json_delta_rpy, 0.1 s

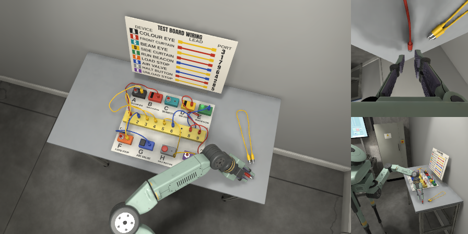R 686 -20 916, 11 -64 -76, 93 -20 30, 24. Base. Camera 437 179 2020, 31 15 -94, 42 -91 -1

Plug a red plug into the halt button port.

{"arm": {"position": {"x": 2.7, "y": -1.1, "z": -5.1}, "rotation": {"roll": 0.6, "pitch": -0.2, "yaw": 0.0}}}
